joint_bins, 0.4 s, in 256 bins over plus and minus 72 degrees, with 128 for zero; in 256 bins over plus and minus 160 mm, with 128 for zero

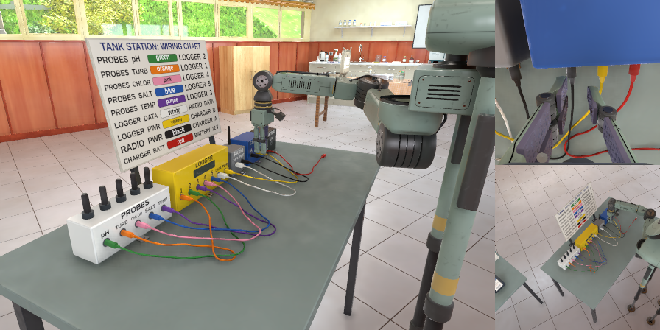R joints 74 101 -85 91 101 -94 21, 711 -253 75, 0 -1 -100, -5 -100 1, 25. Torso joints 619. Base. Camera 199 833 436, 44 -83 -34, -88 -47 0

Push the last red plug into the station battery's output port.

149 131 129 134 132 129 168 118 128 128 128 128
